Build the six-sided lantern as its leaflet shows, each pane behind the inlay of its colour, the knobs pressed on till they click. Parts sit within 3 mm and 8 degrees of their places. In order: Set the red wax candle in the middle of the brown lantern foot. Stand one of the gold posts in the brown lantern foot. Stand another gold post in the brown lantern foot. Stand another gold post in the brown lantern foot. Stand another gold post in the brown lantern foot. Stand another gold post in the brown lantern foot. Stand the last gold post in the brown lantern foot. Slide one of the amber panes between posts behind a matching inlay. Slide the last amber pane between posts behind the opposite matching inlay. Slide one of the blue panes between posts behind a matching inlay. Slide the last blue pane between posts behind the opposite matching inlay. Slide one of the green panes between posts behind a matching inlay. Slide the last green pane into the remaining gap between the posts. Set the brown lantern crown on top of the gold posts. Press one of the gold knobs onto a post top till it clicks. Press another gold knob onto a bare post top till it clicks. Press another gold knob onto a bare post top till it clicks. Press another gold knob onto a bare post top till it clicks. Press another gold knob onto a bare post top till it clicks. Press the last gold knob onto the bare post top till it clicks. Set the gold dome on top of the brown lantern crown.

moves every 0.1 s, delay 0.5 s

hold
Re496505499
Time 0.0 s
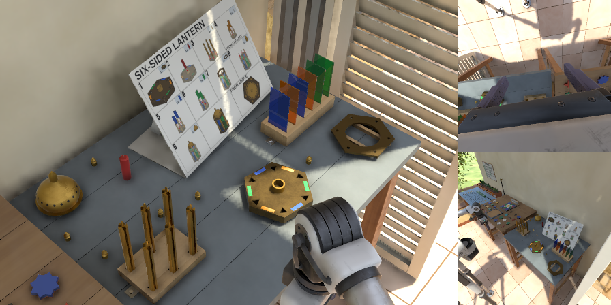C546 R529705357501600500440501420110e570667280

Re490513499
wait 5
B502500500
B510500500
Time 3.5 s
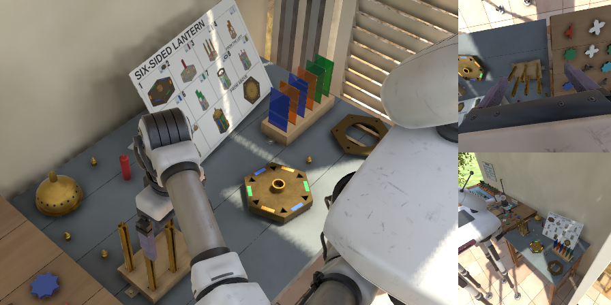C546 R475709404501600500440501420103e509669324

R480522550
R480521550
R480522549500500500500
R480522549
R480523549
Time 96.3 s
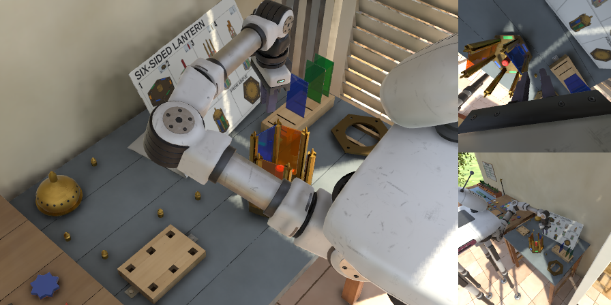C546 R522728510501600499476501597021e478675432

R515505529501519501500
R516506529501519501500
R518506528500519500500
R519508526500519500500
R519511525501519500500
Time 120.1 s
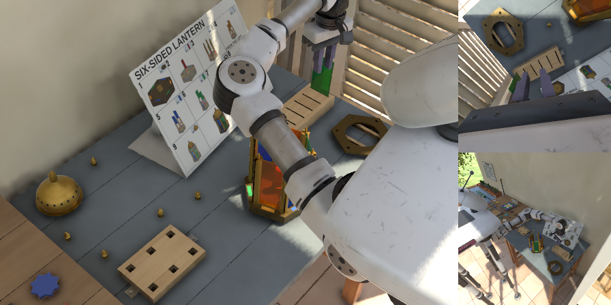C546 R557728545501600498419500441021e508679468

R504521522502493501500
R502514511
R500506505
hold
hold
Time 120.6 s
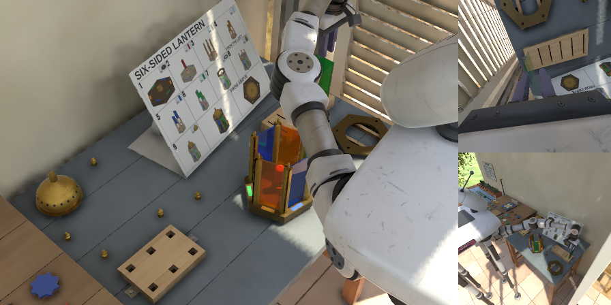C546 R562736566501600498431499428021e537687481

hold
hold
R500511499
R500522499
R499530500
R500530500
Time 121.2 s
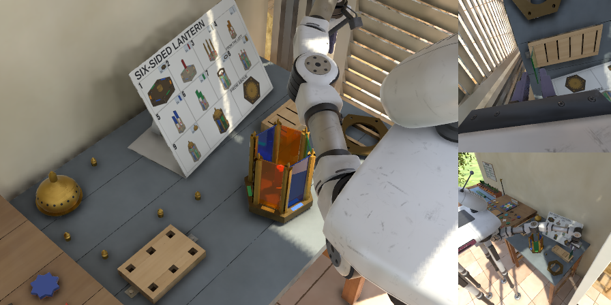C546 R563740569500600500433500425021e541689482

R500526500
R500518500
R500509500
hold
hold
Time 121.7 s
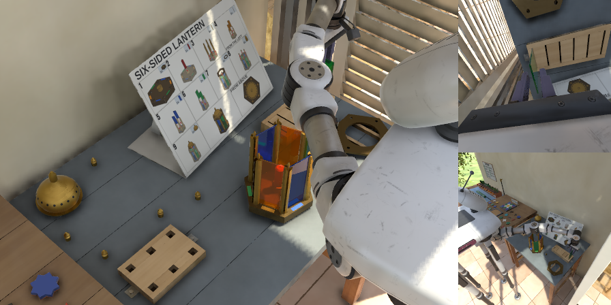C546 R563753569500600500433500425021e538695482

R500500500500500500479
hold
hold
hold
hold
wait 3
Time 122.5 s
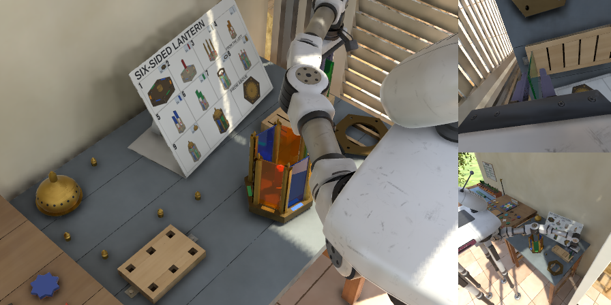C546 R563756569500600500433500425020e538697482

R500487500
R500473499
R498462495500502500500
R495459490500505500500
R488459479501508500500
R483461468501509500500
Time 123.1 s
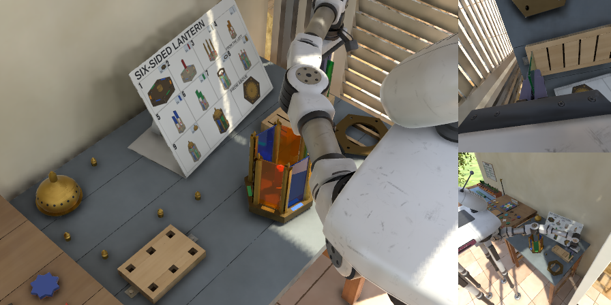C546 R563756569500600500433500425002e538696482

R479464462501509500500
R478467459500510500500
R477470457500510501500
R477472455500510500500
R476474455500510500500
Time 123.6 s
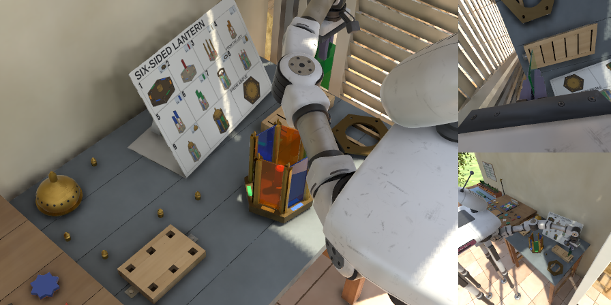C546 R559736562500600502427501431002e524684477

R475476455500510500500
R475477454500510501500
R475479453500510501500
R475480453500510500500
R474482452500510500500
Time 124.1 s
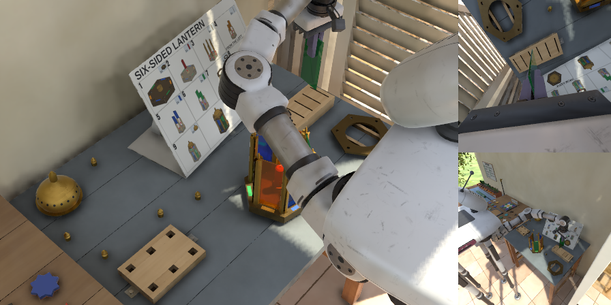C546 R546718538500600504415502447002e500674460

R474483452500510500500
R474485452501510501500
R474488451501510501500
R474491451500510501500
R474497452500509500500e484502447
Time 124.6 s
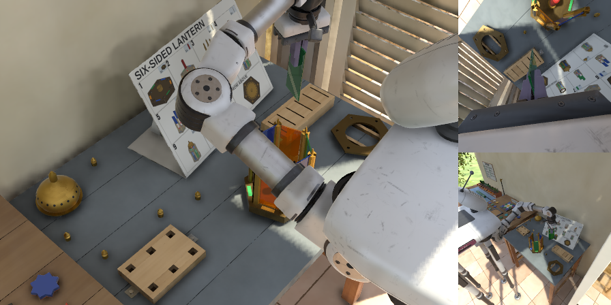C546 R534707515499600505408502462002e483670438

R476505457500509500500e488500445
R483512469500507501500e492505460
R491516483500505500500e494511479
R496512494500503500500
R499504498
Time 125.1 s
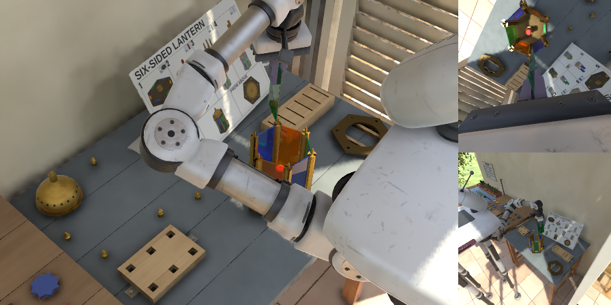C546 R521701489499600508402501479002e472672412

hold
hold
R500505501
R500510501
R500511501
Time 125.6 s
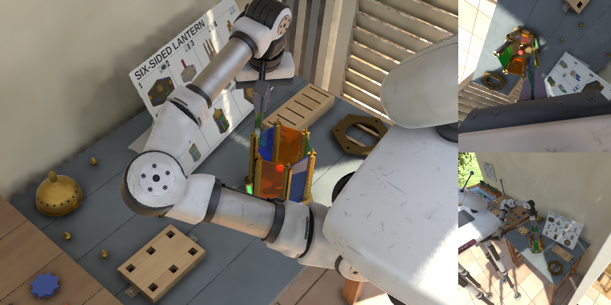C546 R515706477499600508401500489002e469675400

R500509501
R500508501
R500507500
R500504498
R500502496
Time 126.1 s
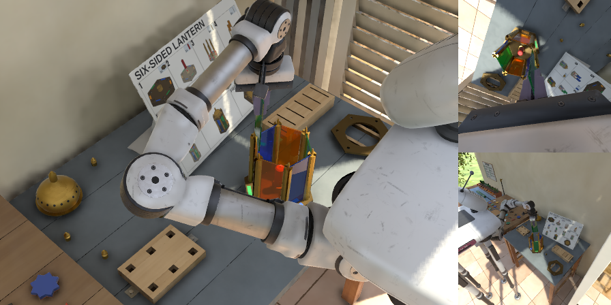C546 R515709478499600508401500489002e469676400

R500503498499500500500
R500505501
R500505503498500500500
R500504503497500499500
hold
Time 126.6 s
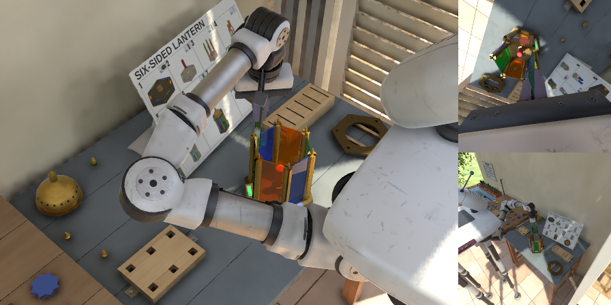C546 R515713477499600509401500489002e468678400

hold
hold
R500511503497500500500
R499524505495500500500
R499537504496500500500
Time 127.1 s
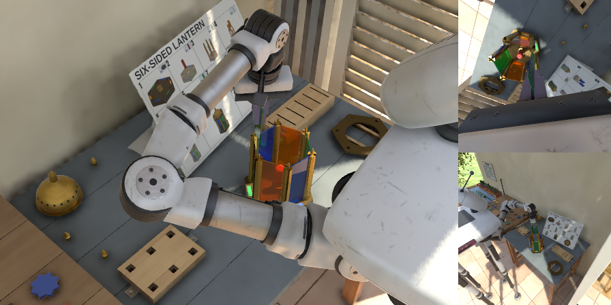C546 R515715478500600505401501489002e468678402

R500545502
R500549500
R500548500
R500539500
R500528500
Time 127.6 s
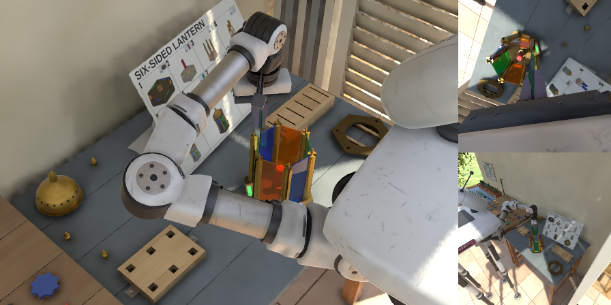C546 R515722479500600500401500489002e468682405

R500519500
R500513499
R500507500
R500502500
hold
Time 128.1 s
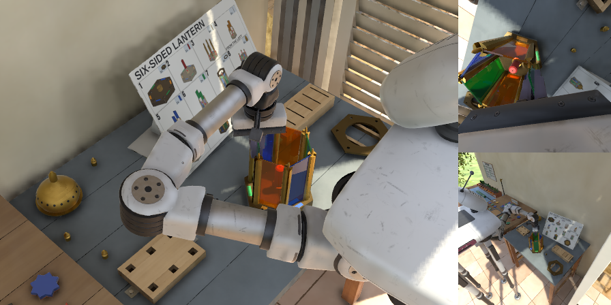C546 R515746479500600500401500489002e466693404

hold
R500501500500500500519
hold
hold
hold
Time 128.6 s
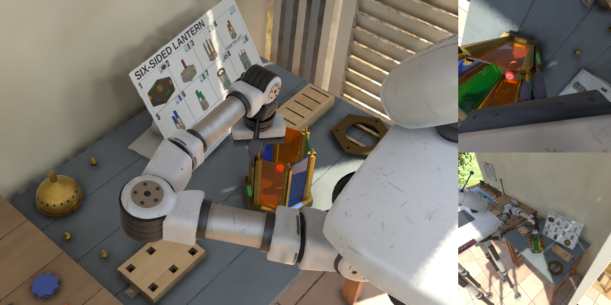C546 R515750479500600500401500489002e466694404

hold
hold
hold
hold
R500487500
R500473500
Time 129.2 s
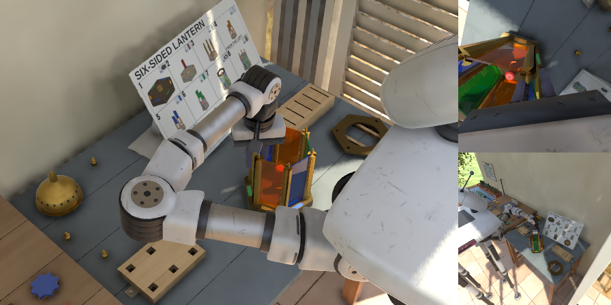C546 R515750479500600500401500489021e466695404

R500465500
R502463500500501500504
R511467499500503500500
R522473498500506500510
R538482499499509500500
R550490501499511500509
R556498504500511500500
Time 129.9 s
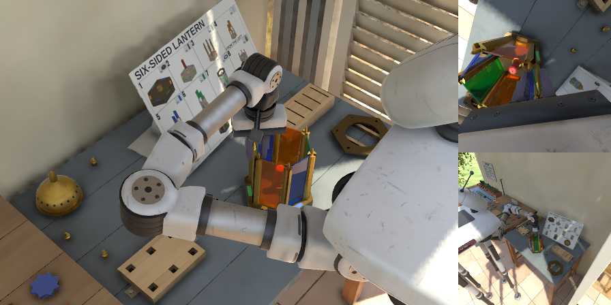C546 R515737479500600500401500489021e466688405

R556504508500511499507
R555508512500512499500
R554511516500511499500
R552513519500511500500
R550515522500511500500
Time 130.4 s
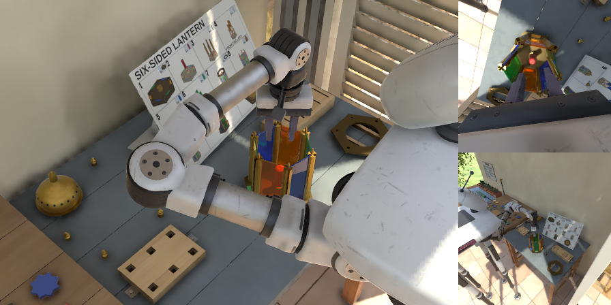C546 R536728480500600500400500505037e471681419

R548517525500511499500
R546519528501511499500
R543521530501512499500
R541523533500512499500
R538525535500511500500
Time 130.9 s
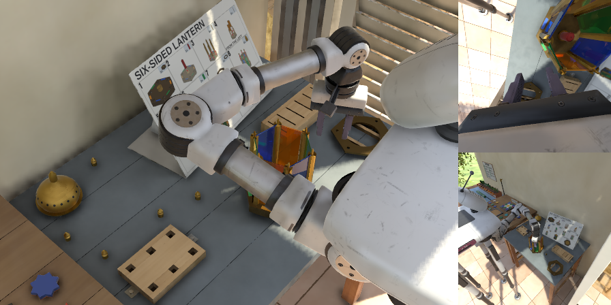C546 R562733487499600499403500524044e486680447

R534527536501511500500
R530531537501511499500
R526535536501511499500
R518539528501510500500
R510541518501509500500
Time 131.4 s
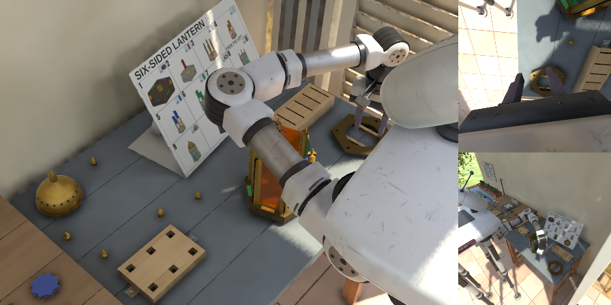C546 R585744503500600498410501544044e506686468

R503538509501508499500
R500530503501506499500
R499517501501503500500
hold
hold
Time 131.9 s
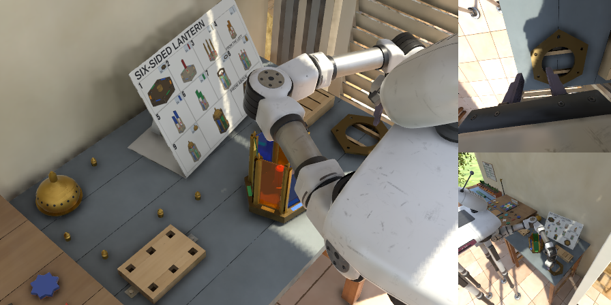C546 R599765521500600499422501562044e521697477

hold
hold
hold
R499500500
hold
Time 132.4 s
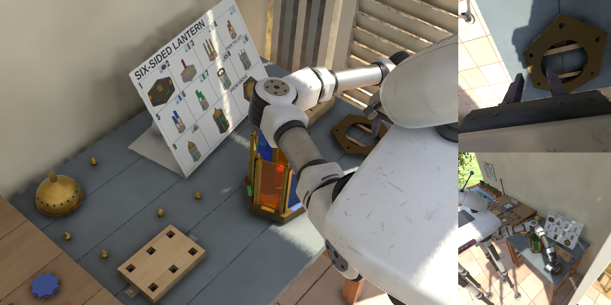C546 R599773521500600500425500567044e522702478

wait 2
R500507500
R500514500
R500515501
R500512501
R500507500
hold
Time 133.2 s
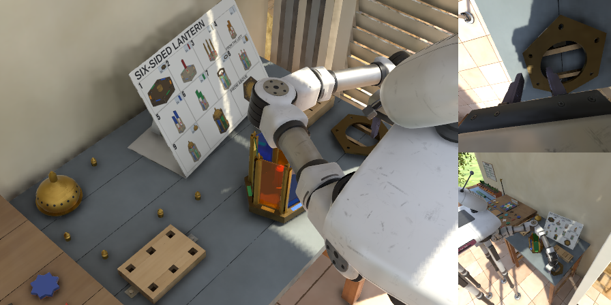C546 R599774521500600500425500567044e522702478

hold
R500500500499500500460
R500500500499500500460
R500500500500500500460
hold
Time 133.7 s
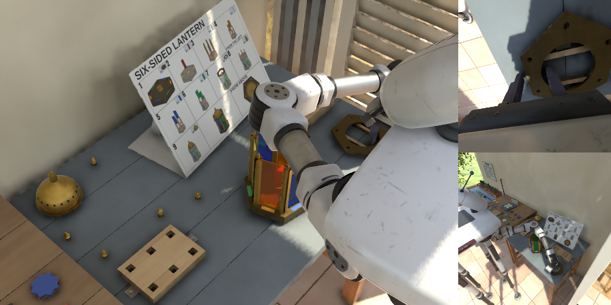C546 R599779521500600500425500567044e522705478

hold
R500500500500500500465
hold
hold
hold
hold
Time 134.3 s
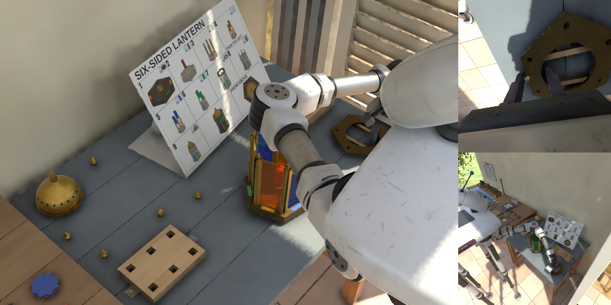C546 R599779521500600499425501567028e522705478

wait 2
R500486500500498500500
R500470500500496500500
R500455500500492500500
R499447499500489501500
R494445496500488501500
R488449492500488500500
R479455486500487500500
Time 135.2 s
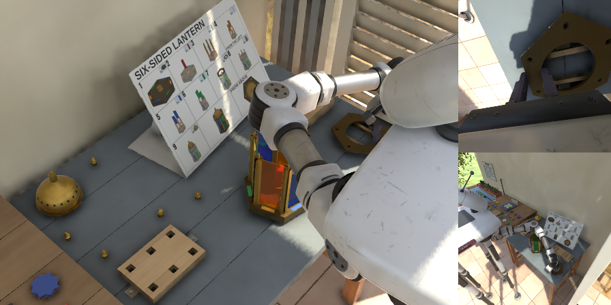C546 R599773522501600499423501564027e522702478

R470459480500487501500
R465464476500487501500
R462468474500487500500
R460472472500487500500
R458475471499487501500
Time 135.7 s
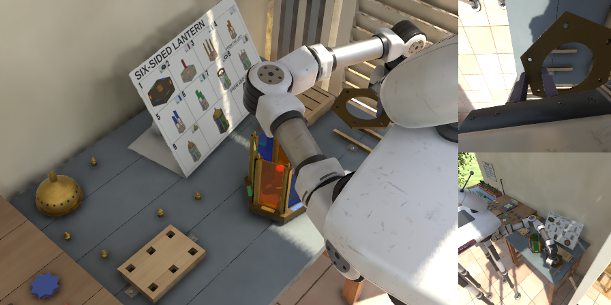C546 R592745517500600499410501543027e516688474

R457478471499488501500
R456481470500488500500
R455486469500487500500
R454491469499487501500
R458500471499488501500
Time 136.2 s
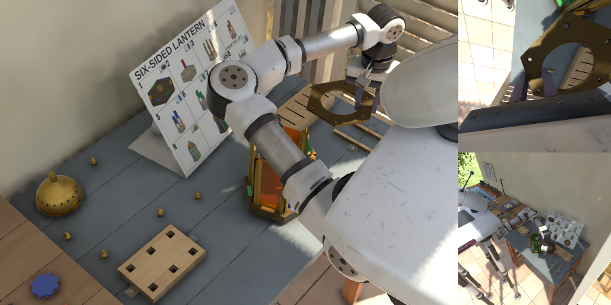C546 R574730504501600499402501522027e497678458

R463509475499489501500
R475517483500491500500
R487519491500493500500
R495513497
hold
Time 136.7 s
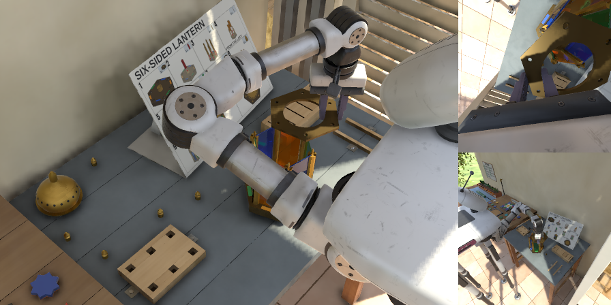C546 R549724486501600500400501497027e479676435

hold
hold
R500501500
R500503500
R500506500
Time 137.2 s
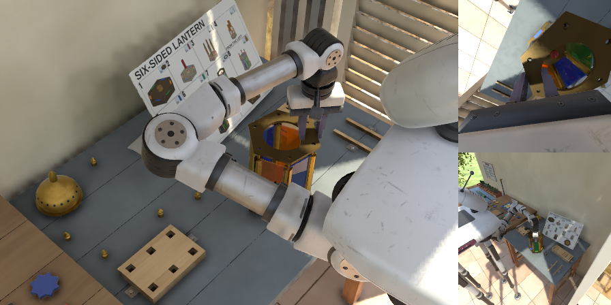C546 R544731483501600499401501489027e474680427

R500509500
R500511500
R500512500
R500507500
hold
hold
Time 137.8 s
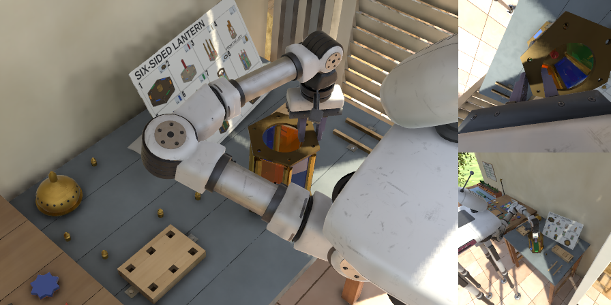C546 R544733483501600499401501489027e474681427

R500500500500500500517
hold
hold
hold
hold
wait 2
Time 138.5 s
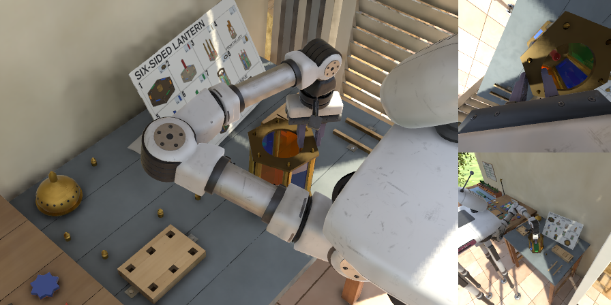C546 R544737483501600499401501489027e473682427

hold
R501490500
R505481500499499500496
R519483499499497499500
R535491498498495498493
R547499498497493498500
R553505500497491499496e527487539
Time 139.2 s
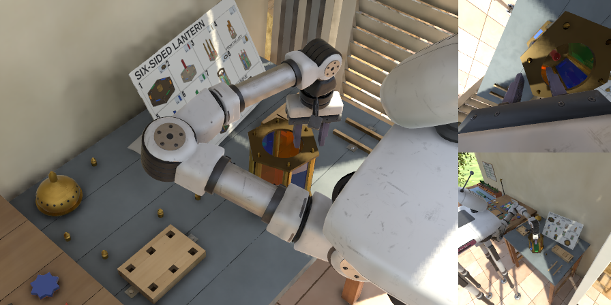C546 R544737483501600499401501489044e474682427

R555511502497491499500e531490541
R553517506497491498500
R544523511497492498500
R533528516497492498500
R514533522498492498500
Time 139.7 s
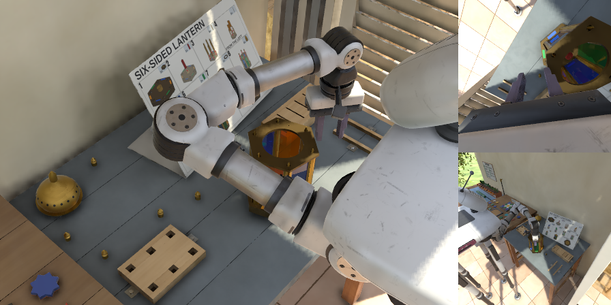C546 R560731482503600496402502480033e483675441

R496536526498493498500
R478535527497492498500
R467532527497492499500
R460529526497492499500
R457527524497491499500
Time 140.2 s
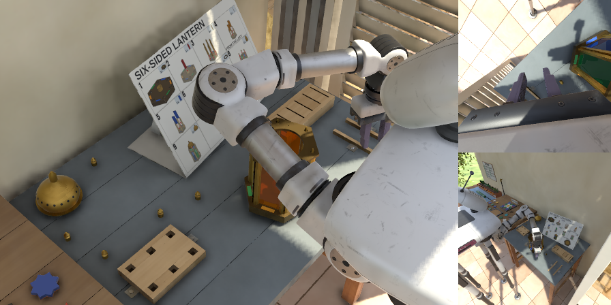C546 R583743488506599491406502465033e497679459

R456527522497491499500
R458526519497492500500
R467522514498494500500
R479518509498495500500
R490510505
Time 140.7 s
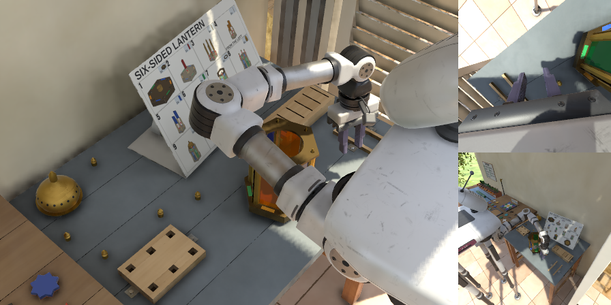C546 R566761503511598486414502450033e490690456

R497504501
hold
hold
R500509500
R500518500
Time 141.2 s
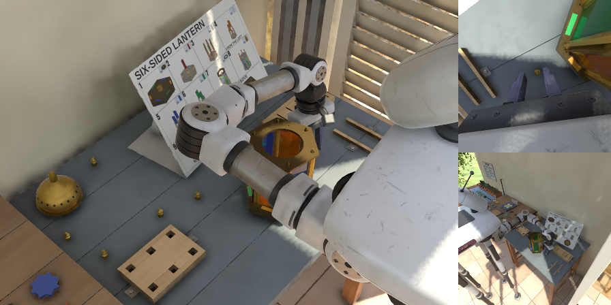C546 R551772509513598482419500441033e487697452

R501519500
R501514499
R500508499
hold
hold
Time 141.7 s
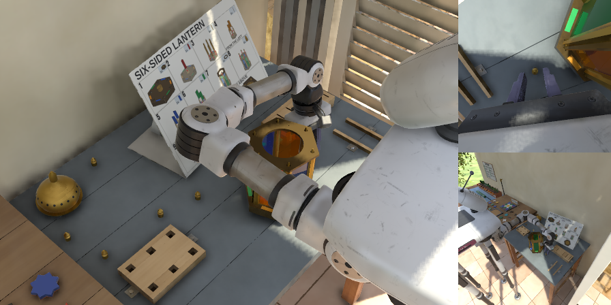C546 R551776509513598483419500441033e487699453

R500500500500500500467
hold
hold
hold
hold
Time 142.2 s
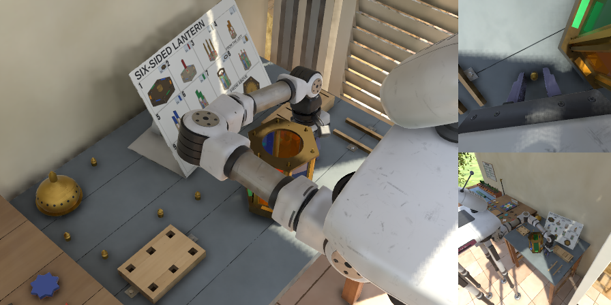C546 R551780509513598483419500441033e487701453

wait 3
R503490498
R509480495
R520475488
R532475480
R538475476
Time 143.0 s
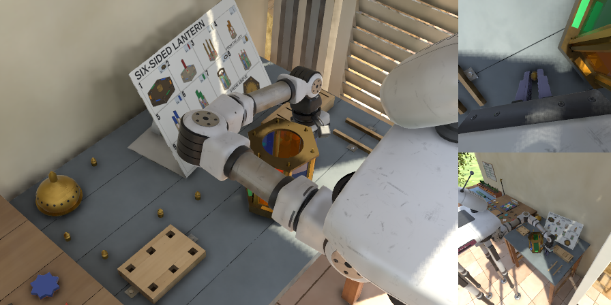C546 R551780509513598483419500441013e487701453

R539475474e510482508
R538474473
R535472472
R529468472
R521465474
